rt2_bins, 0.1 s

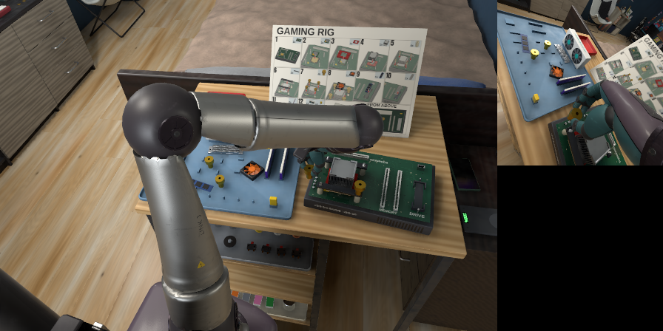R 466 -88 132, -1 2 -100, 71 70 1, 15, tips 15 31 124, 24 62 126, 6 59 125, -10 43 56, -22 42 51. Base. Camera -109 -193 774, 62 28 -73, 33 -94 -8

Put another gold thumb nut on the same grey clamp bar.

0 128 125 126 128 127 130 253 128 128 128 128 128 128 128 128 128 128 128 128 128 128 128 128 128 128
